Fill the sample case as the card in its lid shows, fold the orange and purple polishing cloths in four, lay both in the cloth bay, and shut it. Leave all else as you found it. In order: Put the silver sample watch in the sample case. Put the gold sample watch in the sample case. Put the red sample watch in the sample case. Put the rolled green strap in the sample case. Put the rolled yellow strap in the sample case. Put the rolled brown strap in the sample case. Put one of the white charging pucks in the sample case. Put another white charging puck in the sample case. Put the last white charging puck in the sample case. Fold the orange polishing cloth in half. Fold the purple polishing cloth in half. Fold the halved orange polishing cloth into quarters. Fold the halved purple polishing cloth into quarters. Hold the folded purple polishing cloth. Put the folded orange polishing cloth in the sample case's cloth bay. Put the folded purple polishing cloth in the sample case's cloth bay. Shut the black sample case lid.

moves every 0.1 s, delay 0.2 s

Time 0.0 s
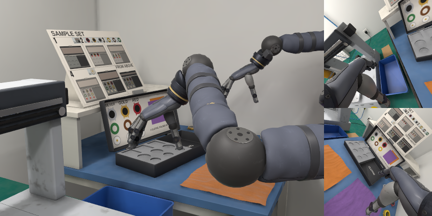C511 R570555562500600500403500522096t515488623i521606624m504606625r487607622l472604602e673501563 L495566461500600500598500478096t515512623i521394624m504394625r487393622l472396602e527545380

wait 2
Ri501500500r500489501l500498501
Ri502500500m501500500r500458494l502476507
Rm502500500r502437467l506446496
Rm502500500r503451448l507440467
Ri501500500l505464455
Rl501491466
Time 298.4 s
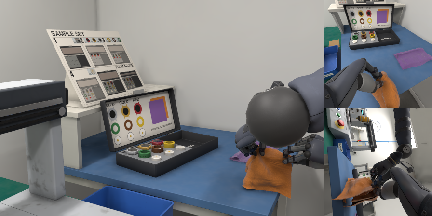C511 R585583475440534573427441467000t513539625i525548625m507552626r490543556l478542551e701581490 L567581488544581539581483444000t515464625i525451625m508451626r490457556l478458551e543528376

R496506492504500497500 L496506491504500499500
hold
hold
hold
hold
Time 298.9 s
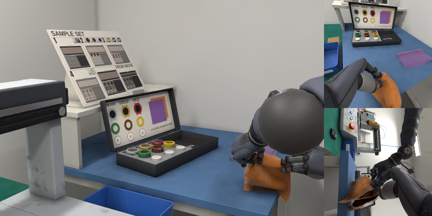C511 R583586471442531575424447463000t513539625i525548625m507552626r490543556l478542551e698581487 L565585483546577544581484443000t515464625i525451625m508451626r490457556l478458551e545529370

hold
hold
hold
hold
R499501497502500499500 L498501498500500499500
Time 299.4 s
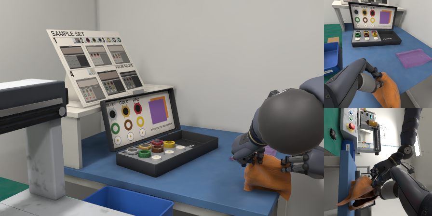C511 R583586471442531575424447463000t513539625i525548625m507552626r490543556l478542551e698581487 L565585483546577544581484443000t515464625i525451625m508451626r490457556l478458551e545529370

R497503494503500499500 L496503494501500499500
R496504492504500498500 L495504492502500499500
R495504491504500498500 L495504491503500499500
R495504490505500498500 L495504490503500498500
R495505490505500497500 L495505490503500498500
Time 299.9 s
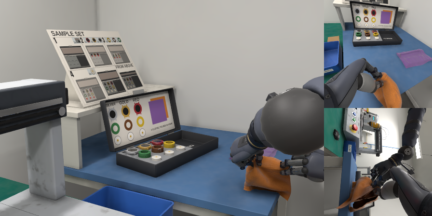C511 R581587468443528577422451460000t513539625i525548625m507552626r490543556l478542551e696582485 L563586480548575546580484443000t515464625i525451625m508451626r490457556l478458551e546528367

R494505490505500497500 L494506490503500499500
R494506490505499497500 L494506489504500499500
R495505489506499497500 L493506488504499498500
R495506490506500497500 L493507488504500497500
R495506490506500497500 L494508488504500498500
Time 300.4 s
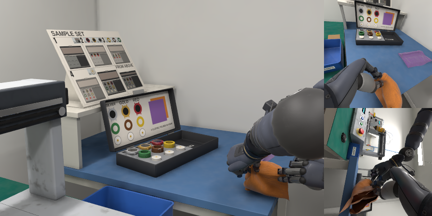C511 R578590463443523579420460455000t513539625i525548625m507552626r490543556l478542551e692582481 L560589475550570551580485442000t515464625i525451625m508451626r490457556l478458551e548527360

R495507490506500497500 L494508488504500498500
R496507490506500497500 L494508488504500498500
R496507490506500496500 L494508488504500498500
R495507490506500496500 L494509488504500498500
R495507490506500497500 L494508488504500498500
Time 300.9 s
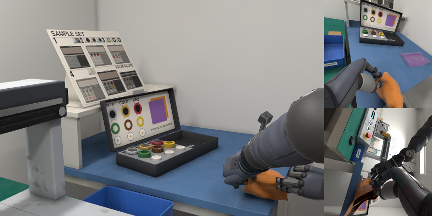C511 R576593458445517582418470451000t513539625i525548625m507552626r490543556l478542551e688582476 L557593469553564556579486441000t515464625i525451625m508451626r490457556l478458551e550526354

R495508491506500497500e489499497 L494508489504500498500
R495507491506500497500e487498499 L494508490503500498500
R495507491505500497500e487498499 L494507490502500499500
R496506490505500497500e488498497 L495506490502500499500
R496507490505500497500 L496506490502500499500
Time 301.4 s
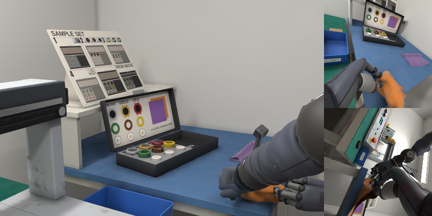C511 R573597453446512583417480449000t513539625i525548625m507552626r490543556l478542551e682582474 L554597463555559559579487440000t515464625i525451625m508451626r490457556l478458551e552526351

R496506491504500498500 L496505492502500499500
R497505493503500498500 L497505493
R497504494503500499500 L497505494501500500500
hold
L499501499
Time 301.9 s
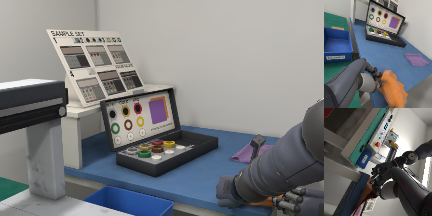C511 R571600448446507584416487447000t513539625i525548625m507552626r490543556l478542551e678581470 L552600459555556561579488440000t515464625i525451625m508451626r490457556l478458551e553526349

hold
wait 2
Rt503518493i497493497m499492495r500500501l500500501 Lt502481493i497506497m498506496r500500501l500500501
Rt502507497i499503500m499500498r500499504l501499503 Lt501493497i500495501m499495499r500501502
Rt502494499i499510500m500509499r500498508l501498507 L499500501t500507499i500484501m499484500r500501505l501502504
Rt502490500i500512500m500512500r500499505l500498504 L498500502t500513500i500486500m500484500r500502505l501503507
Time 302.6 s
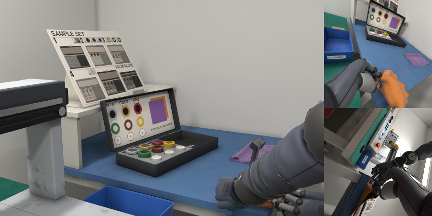C511 R571600448446507584416487447000t513539625i524548625m507552626r490542556l478542551e678581470 L551600458555556561579488440000t515464625i524450625m508450626r490457557l478458551e553526349

Rt502488500i500516500m500511500 L498500502t500515500i500485499m499485500
Rt500494500i500510500r500500502l500500502 L499500502t500507500i499491499r500500502
R500500500t500498500i500504500m500502500 L499500501r500500502l500500502
R501500499r500500502 L499499500t500501500i500497500m500498500r500500502
R507500496r500500502l501500501 L496495496m500498500r500500502
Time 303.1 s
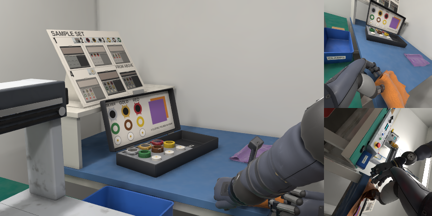C511 R571600448446507584416487447021t515529624i524565625m506565625r490541563l478539558e678581470 L550600459555556561579488440031t515476624i524431625m506430625r490459562l478461558e552526350

R514500493t500499500i500501500m500501500 L493491491t500502500i500498500m500498500r500500502
R516500492497500501500r500499501l500500501 L491488491499499500500t500502500l501500500
R514499493494501503500t500497500i500503500m500503500 L492487494497499502500t500502500i500498500m500499500r500501501
R510497495491502504500 L492486497494500503500m500499500
R509497495490502504500t500496500i500504500m500503500 L492486499492500504500t500501500m500499500
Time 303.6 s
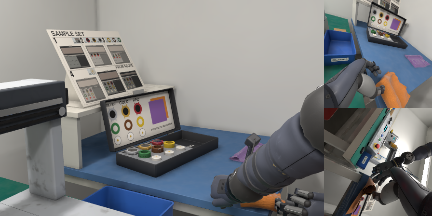C511 R576600445446509584416485448023t515528624i524566625m506566625r490540566l478539559e682582469 L547596456555557561579488440036t515478624i524428625m506428625r490459565l479461559e551520348

R508497497490502505500m500502500 L492485500492499505500
R508497498490502505500m500502500 L494486500491499506500t500501500m500499500
R509496499489502505500t500499500 L495486500491499506500
R509495500488502505500t500499500i500501500m500502500 L495486501490499506500t500501500i500499500
R509495503488502504500t500499500m500501500 L497488502490499506500e497485504
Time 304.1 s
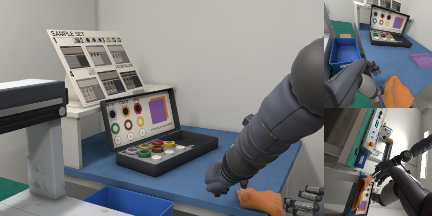C511 R581599443448520583416469455032t515524624i524570625m506570625r490540566l478539559e686582468 L543589455548570553581487443038t515480624i524427625m506426625r490460566l479461559e547506351

R509494505488502504500t500498500i500501500m500501500 L499488503490500507500e498492502
R510494507488502505500i500501500 L501489503490500507500e499496502
R510494508488501505500i500501500m500501500 L501488505491499507500t500501500m500499500e498498505
R510494510488501505500i500501500 L502489507491499507500e496498509
R509494512488502504500t500499500i500501500m500501500 L502490509491500506500
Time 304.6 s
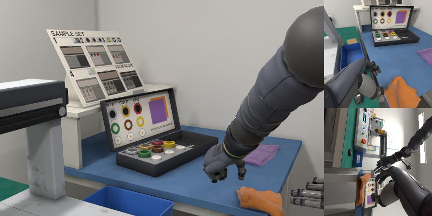C511 R586597445448534579418453467035t515522624i524572625m506572625r490540566l478539559e691583470 L542583456538584540584487447039t515480624i524426625m506426625r490460566l479461559e546502353

R508493513489502504500i500501500m500501500 L502491510492500506500
R507493513490502504500t500499500i500501500m500501500 L502492510492499506500i500499500
R507494513491502504500t500499500 L503493510492499506500
R506494513491502504500t500499500i500501500m500501500 L503494510493499505500
R506495513492501503500 L503495509494500504500
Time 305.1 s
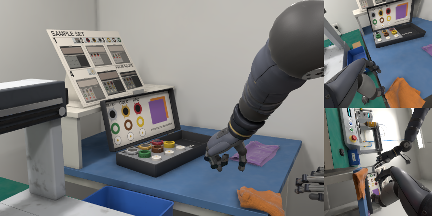C511 R590594451447545572422441480037t515521624i524573625m506573625r490540566l478539559e697583474 L542579460528592526586489450041t514481624i524425625m506425625r490460566l479461559e542499362

R505495512494501503500 L502496508495500504500
R503497507496501502500 L501497505
L501499502499499501500
R500500500
L500500499
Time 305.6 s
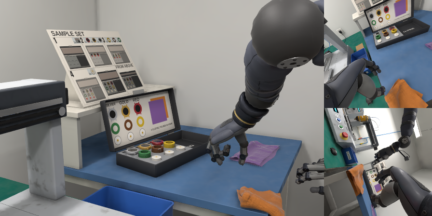C511 R592592457446551568425435489039t515520624i524574625m507574625r490540566l478539559e701583477 L543577463521596518587490452041t515481624i524425625m506425625r490460566l479461559e540497369

hold
hold
R503498508498501500500e502499508
R506496516495502501500
R508495521494502501500
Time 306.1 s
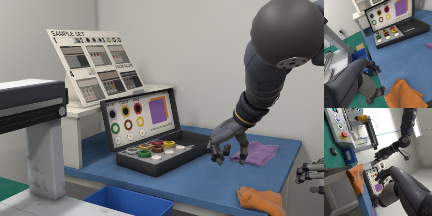C511 R592592457447551568425435489039t515520624i524574625m507574625r490540566l478539559e701583478 L543577463521596518587490452041t515481624i524425625m506425625r490460566l479461559e540497369

R509495522494503501500i500499500m500499500
R510494524493503501500
R509493526492503501500t500501500
R509494527492504501500
R509494529492504501500i500499500 L500500502
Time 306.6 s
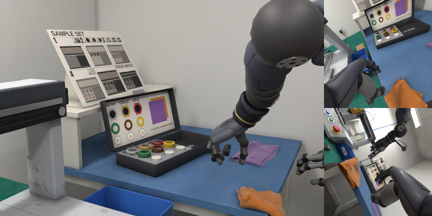C511 R597589469449558563426433501038t515520624i524573625m506573625r490540566l478539559e707582485 L543577463521596519587490452041t515481624i524425625m506425625r490460566l479461559e540497369

R509494531491504501500e512494517 L500500507499501501500i500501500
R509493532491504502500e511494519 L500500514i500499500
R508494533491505502500m500499500e511493518 L500500518498500502500t501495500i500501500m500502500
R508494534490505502500i500499500 L501500520498500502500t500499500i500502500
R508494535490505501500t501505499i500497499m500498499r500500499l501500499 L501499522499500502500t501496500m500502500
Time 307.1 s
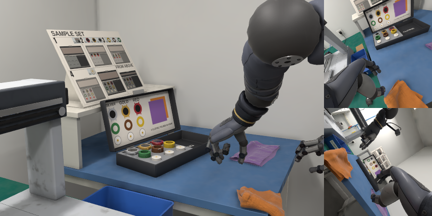C511 R602586484451566557428433517037t515521624i524572625m506573625r490540566l478539559e714579494 L543577467520596517587490451041t515481624i524425625m506425625r490460566l479461559e539497375

R508496536490504501500t501500500i500499500m499500500r500501500l501500500 L501500523498501503500t500501500
R508496537490503501500t500504500i500498500m500498500 L502500524498501503500t500497500i500501500m500502500
R507497538490502499500t500499501i500501501m500500501r500500501 L502500526498500503500t500500501i500501500m500501500e499497533
R506498539491501497500i500501500 L503499527498500503500t500496500i500502500m500502500e500494533
R505498540491499496500 L504499528498501503500t500501500i500501500m500500501
